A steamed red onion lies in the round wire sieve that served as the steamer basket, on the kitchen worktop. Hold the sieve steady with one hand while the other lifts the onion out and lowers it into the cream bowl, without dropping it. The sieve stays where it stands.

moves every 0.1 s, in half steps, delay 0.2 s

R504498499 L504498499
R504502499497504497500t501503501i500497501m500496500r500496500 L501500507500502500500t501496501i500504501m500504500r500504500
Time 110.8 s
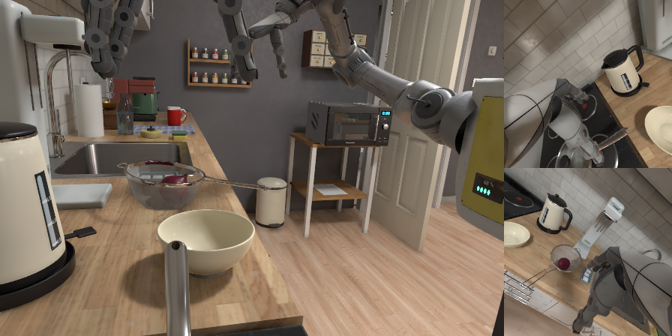C515 R508496470500600500403500476104t509490633i525612635m507613635r489613631e583489536 L488497332500600500597500524104t509510633i525388635m506387635r489387631e568483277

R501510499494508494500t501507501i500493501m500493500r500493500 L497502520501506501500t501493501i500507501m500507500r500507500
R500520497490514490500t502510500i500490500m500490500r500490500 L494506534500510503500t502491500i500509500m500510500r500510500
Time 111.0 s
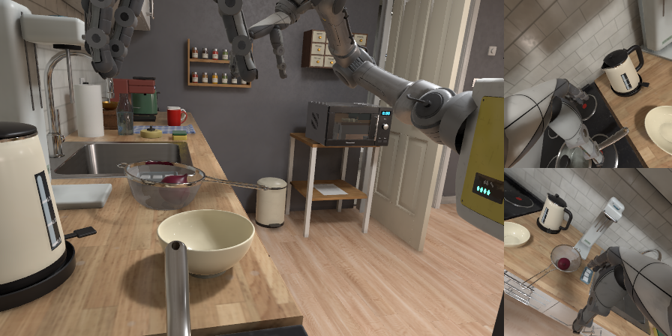C515 R508497470501600499403501477104t509491633i525612635m507612635r489612631e584488536 L488497333500600500597500523104t509509633i525389635m506388635r489388631e567483278

R499526496486520486500t502510500i500490499m500490500r500490500e507482496 L493508544500514503500t501493500i500507500m500501500r500505500
R497528494485524484500t502509500i500491499m500489500r500490500e492500497 L490508552500518503500t500489501i500505501m500503500r500505500
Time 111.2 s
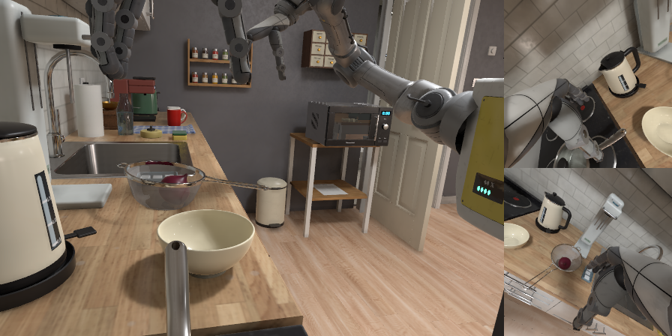C515 R507499470505600495402504482091t510497634i525604636m506606635r489606631e584488536 L487498337499600500598501520091t510503634i525395636m506395635r489394631e566484279

R499530493485526482500t501509500i500491500m500489500r500490500e479518498 L488510562500520503500t500499500i500500499r500501500
R497532494485526482500t502510500i500490500m500489500r500489500e483518500 L487512566500520503500t500499499i500502499m500505500r500504500
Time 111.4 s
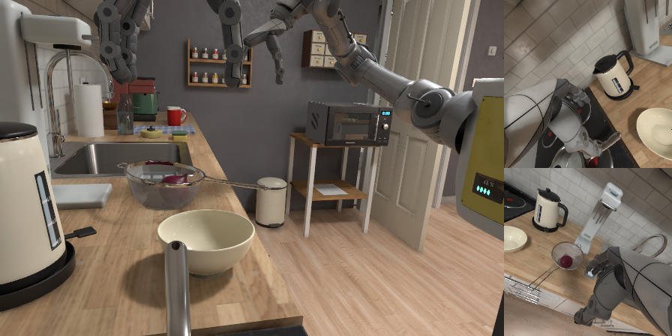C515 R507502469510599489401509491079t511503634i525598635m506599635r489599631e584487536 L485499343499600500599501513085t511498634i525399636m506395635r489397631e564484282

R497532494483524483500t502510500i500490500m500490500r500489500e489514500 L487514566500520503500t500502499m500504500
R499532496483524483500t502510500i500490500m500490500r500489500e490516501 L487514566501520504500t500486500i500507501m500505500r500502500
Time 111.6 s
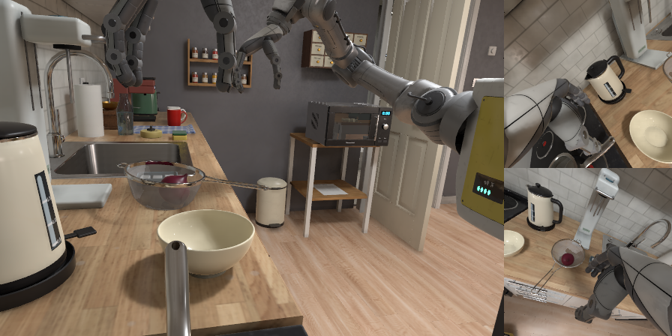C515 R506506468516597481401516500066t512509634i525592635m506591635r489592631e582488536 L483501350498600500600502505082t511497634i525400635m506398635r489398631e561485286

R501532496485526482500t502510500i500490500m500490500r500490500 L488514568501522504500t500500501i500501500m500502500
R500532494485526482500t501508500i500495500m500495500r500495500 L487514566501522504500t500503500i500499500
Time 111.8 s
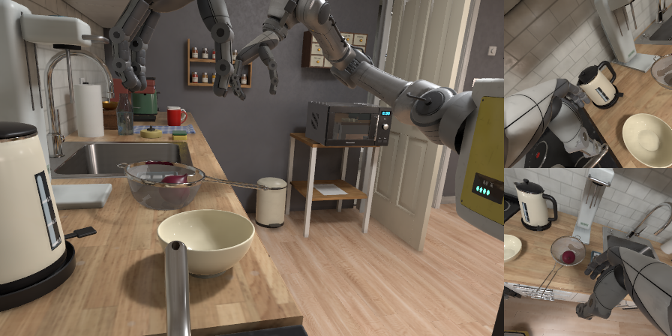C515 R506510467520594473403523508053t513516634i525585635m506585635r489585631e582489536 L482502358497600500600503497077t511494634i525402635m506401635r489400631e558486290

R499534496483526483500t500502500i500496500m500496500r500497500 L487516566500520503500m500499500
R500534497483526483500t500502500 L487516566500520503500
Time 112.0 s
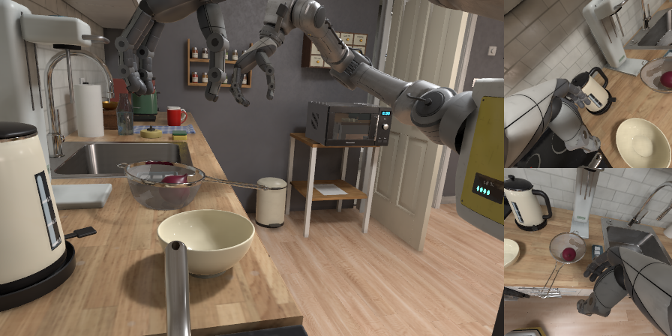C515 R505513466524591465406531516042t514521634i525580635m506580635r489580631e581491536 L480504366496600500599504489076t511494635i525402635m506402635r489400631e556488294

R501534496483526483500t500507499i500495499m500497499 L488514565501522504500
R501534496483524483500t500501500i500499500m500499500 L488516565501522504500
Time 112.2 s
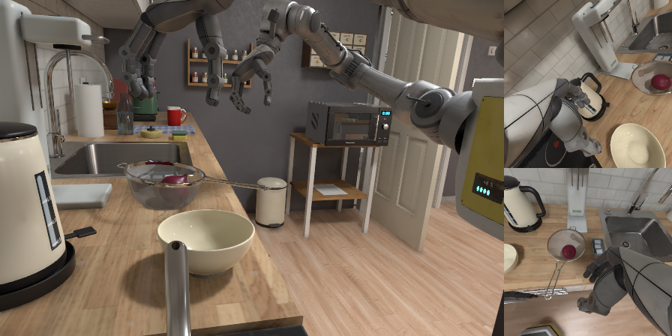C515 R505517466526586456411539523040t514522634i525579635m506578635r489579631e582490536 L478506373495600500598505481079t511497634i525401635m506401635r489400631e553489299

R501532496485524482500t500503500i500498500m500499500 L488518565501520504500e480512545
R503532497485526482500t500498501i500501501m500501501 L487518566501520504500e483510545
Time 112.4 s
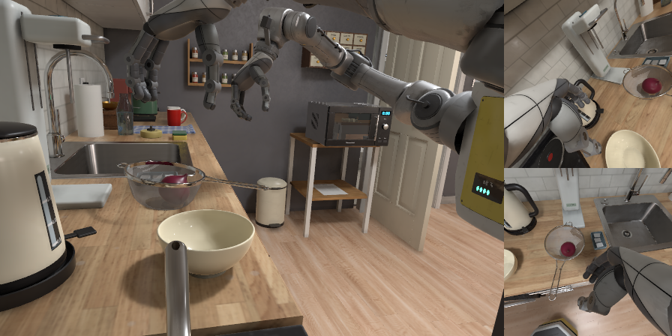C515 R505521465527581448416546528035t515526634i525576635m506577635r489579631e583491537 L477508381494600501596506473080t511497634i525401635m506401635r489400631e551491303

R503534497483526483500t500499500m500501500 L486518565501520504500
R503534497483526483500i500501500e508490500 L488518565501520504500
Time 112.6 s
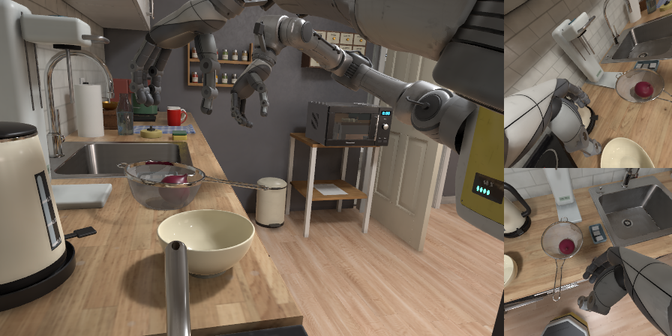C515 R504525464528576441423554533035t514525634i525576635m506577635r489579631e583491537 L475510389493600501594507465080t511497634i525401635m506401635r489400631e549491308

R504534496483526483500e507488499 L490520564501522504500
R504532496483526483500e506496500 L488522562501522504500
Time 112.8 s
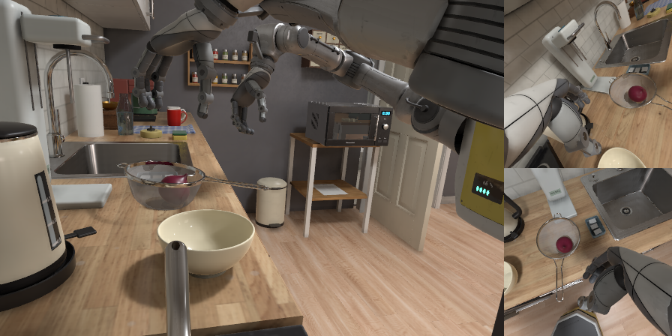C515 R504528463526569433430562536037t514524634i525577636m506578635r489579631e585489537 L473513396492600502591508458080t511497634i525401635m506401635r489400631e547493314

R506534494485526482500e501504501 L487522564501520504500
R504534496485526482500e500502500 L487522564501520504500
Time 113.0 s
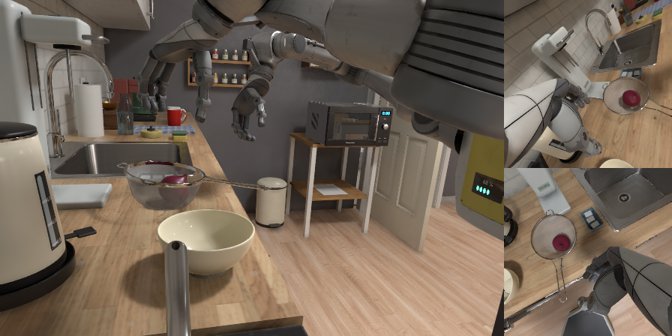C515 R504532462524563426438569538037t514524634i525577635m506578635r489579631e586487537 L472515403492600503586509450080t511497634i525401635m506401635r489400631e546494319

R504534496483526483500e501502501 L487526564501520504500
R506532494483526483500e499506501 L487528561501520504500
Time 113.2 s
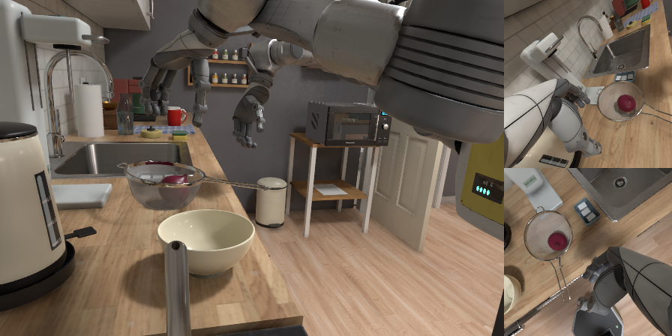C515 R504536462521556420448575540037t514524634i525577635m506578635r489579631e586487536 L470518411491600503582510444080t511497634i525401635m506401635r489400631e545496325

R507532493483526483500e500510503 L488528559501520504500
R507534493485524482500e499514504 L490532558500522506500
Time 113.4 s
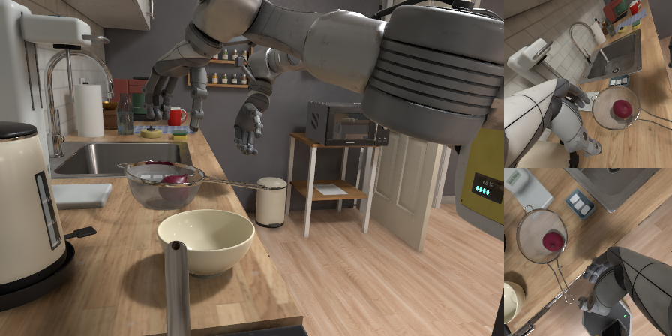C515 R504540461516549414457581539037t514524634i525577635m506578635r489579631e587486536 L468522418490599504577510438080t511497634i525401635m506401635r489400631e544498331

R507534493485524482500e497518506 L490534558500522506500
R507532490483526483500e499524507 L490536555501520504500
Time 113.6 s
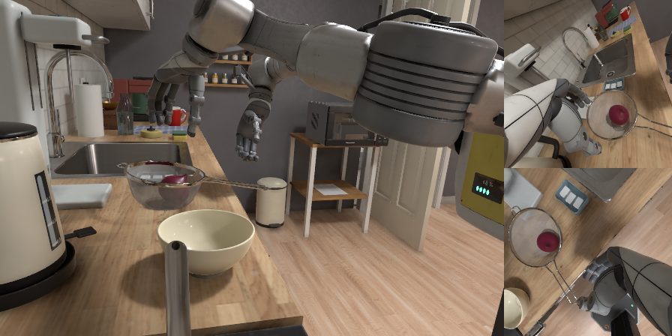C515 R504544460511543410467587537037t514524634i525577635m506578635r489579631e587486536 L467525425489599505572511431080t511497634i525401635m506401635r489400631e544500337

R507534490483526480500e497526508 L491538551501518504500
R507530487485524482500e493530507 L493538544500516503500
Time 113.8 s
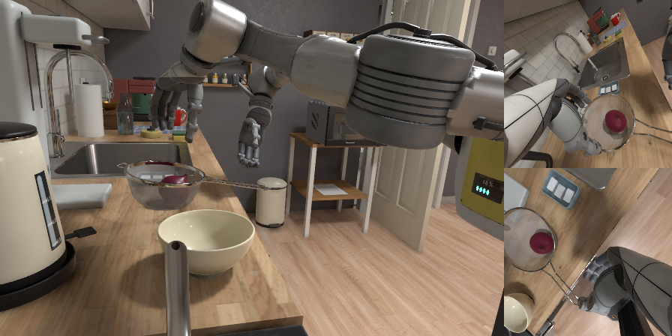C515 R504547459505536407476591534037t514524634i525577635m506578635r489579631e587487537 L465529431489599506566512426080t511497634i525401635m506401635r489400631e544502344

R506526483486522486500e494536508 L494534534500514503500
R506526480492514491500 L497528523503512503500e507506535
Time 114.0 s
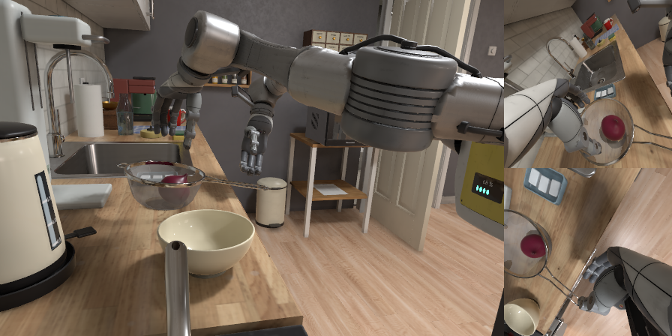C515 R504551457498530405486594530037t514524634i525577635m506578635r489579631e586489537 L464534437488599506561512421080t511497634i525401635m506401635r489400631e545503350

R504524476497506497500 L500520514501508501500e507498530
R503516480 L501510507500504503500e503498525
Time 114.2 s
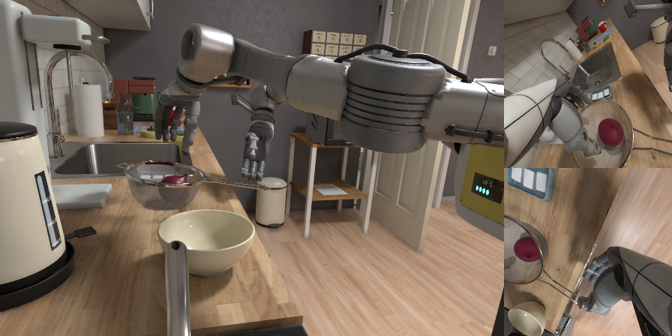C515 R504554455494526404491596527037t514524634i525577635m506578635r489579631e586493538 L463538440488599508557513419080t511497634i525401635m506401635r489400631e545504354

R504506490500500500500
hold
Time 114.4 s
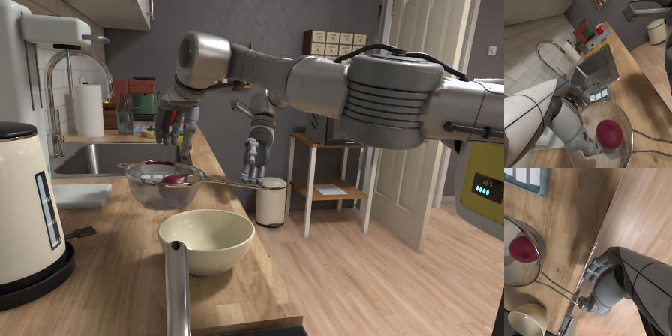C515 R503556453493526404492596526037t514524634i525577635m506578635r489579631e585498539 L463539441487599508555513418080t511497634i525401635m506401635r489400631e546504356

L504498496500500500500
hold
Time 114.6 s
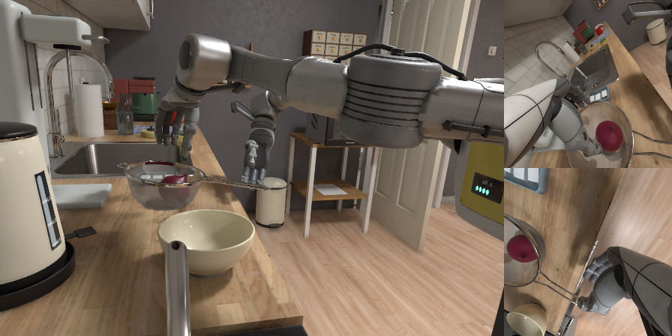C515 R504556453493526404492596526037t514524634i525577635m506578635r489579631e585498539 L463539441487599508555514418080t511497634i525401635m506401635r489400631e546504355

hold
hold
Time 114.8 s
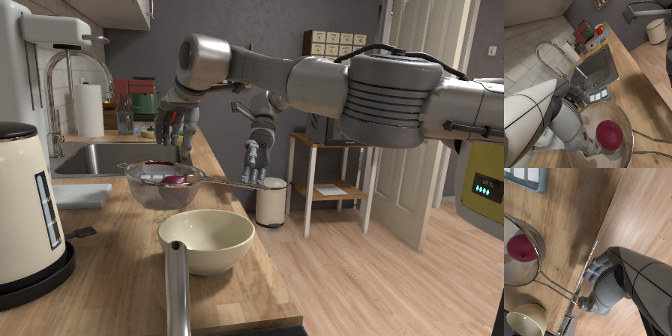C515 R504556452493526404492596526037t514524634i525577635m506578635r489579631e585498539 L463539441487599508555513417080t511497634i525401635m506401635r489400631e546504356

L506496497
R504494499 L509494494
hold
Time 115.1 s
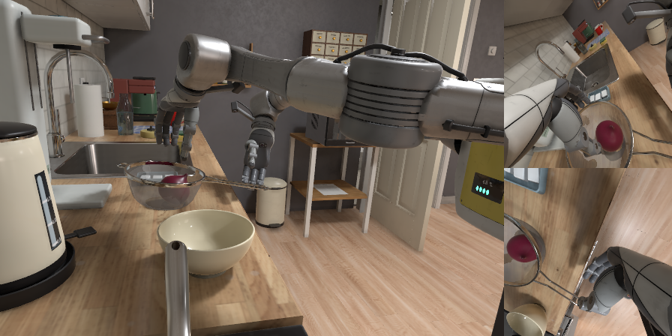C515 R504556453493526404492596526037t514524634i525577635m506578635r489579631e585498539 L463539441487599508555513417080t511497634i525401635m506401635r489400631e546504356

R504496499
hold
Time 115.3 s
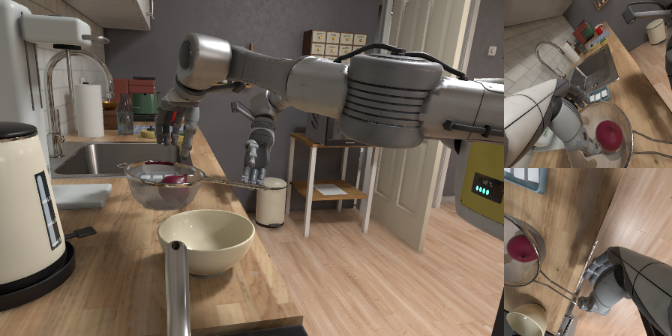C515 R504556453493526404492596526037t514524634i525577635m506578635r489579631e585498539 L463539441487599508555513418080t511497634i525401635m506401635r489400631e546504354

hold
R502506482t500502500i500498500m500498500r500497500 L508510497e500500500
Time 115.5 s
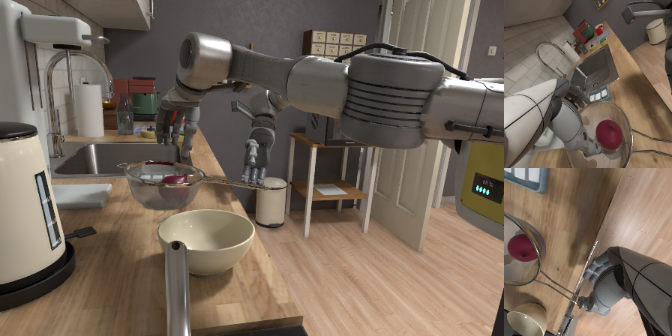C515 R504556452493526404492596526037t514524634i525577635m506578635r489579631e585498539 L463539441487599508555513418080t511497634i525401635m506401635r489400631e546504355

R499514459t501504500i500495500m500495500r500495500 L509526494e497502497
R497512443494500500500r500495500 L503536494e499512501
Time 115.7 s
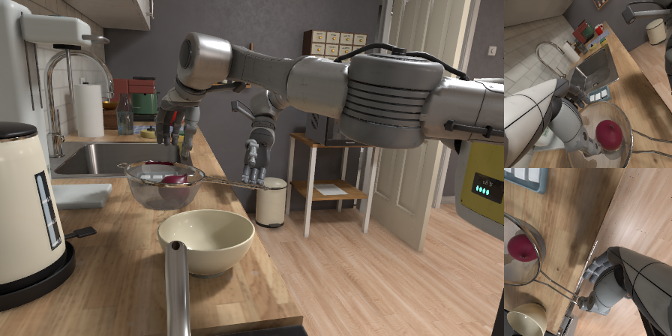C515 R504556452493526404492596526037t514524634i525577635m506578635r489579631e584500539 L463539441487599508555513417080t511497634i525401635m506401635r489400631e545504354

R499508439490500501500t501504500i500495500m500495500r500495500 L501540499e499520510
R499504448487500501500i500495500m500495500r500495500 L503542500e499518513
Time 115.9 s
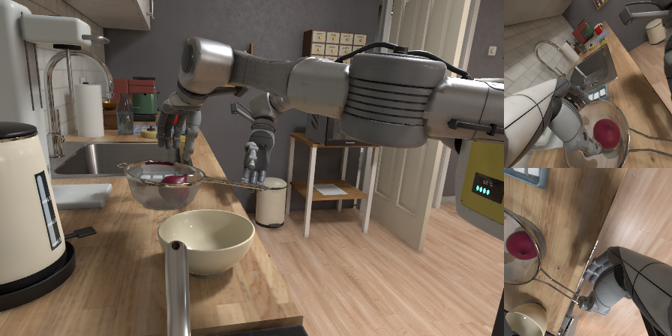C515 R503558447493525403492596526032t515527634i525574635m506575635r489575631e581508539 L464543440487599507555513417080t511497634i525401635m506401635r489400631e545504353

R503502460487500501500t500503500i500495500m500495500r500495500 L501540499e500510514
R503500477487500501500t500503500i500495500m500495500r500495500 L501532499e501504516
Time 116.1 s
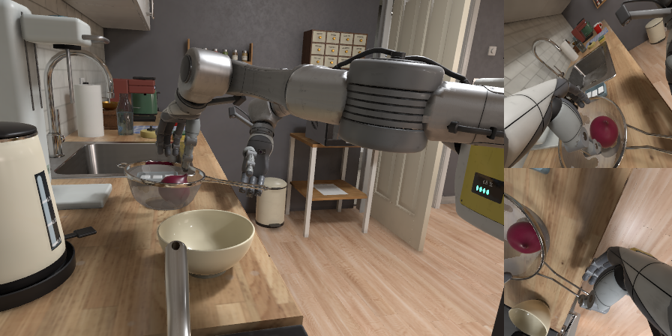C515 R502559440494521402492597522027t515529634i525571635m506572635r489572631e578514539 L463548441487599507555513417080t511497634i525401635m506401635r489400631e545506353

R501498493489500500500t501503500i500495500m500495500r500495500 L503524500e501510516
R503498500493500501500t501503500i500495500m500495500r500495500 L503520500e503508514
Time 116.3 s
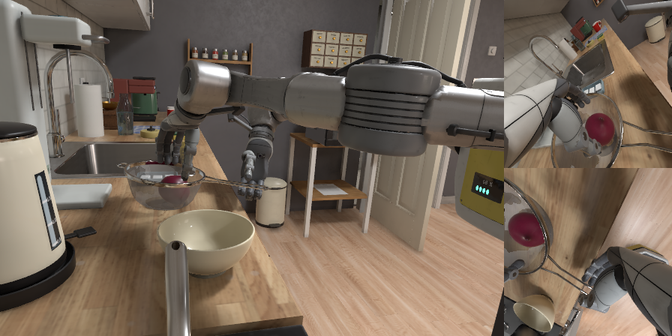C515 R502559437494516402491598517022t515530634i525568635m506569635r489569631e577517538 L463553441487599507555513417080t511497634i525401635m506401635r489400631e545506353

Rt501504500i500495500m500495500r500495500 L501518499e501506518
Ri500495500m500495500r500495500 L501516499e504506516
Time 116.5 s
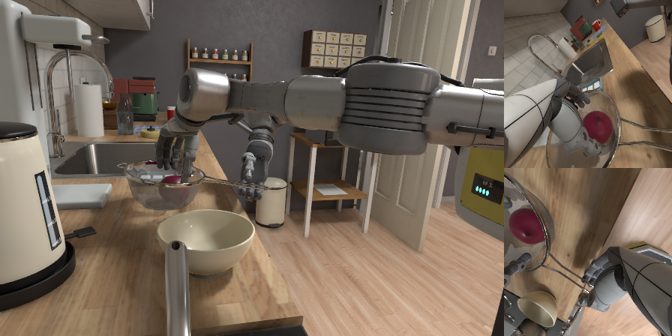C515 R502559436494513401491599513017t516532634i525565636m506565635r489566631e578517539 L463555441487599508555513418080t511497634i525401635m506401635r489400631e545507354

Rt501504500i500495500m500495500r500495500 L503516500e503508517
Rt501504501i500494500m500495500r500495500 L503518500e503504520
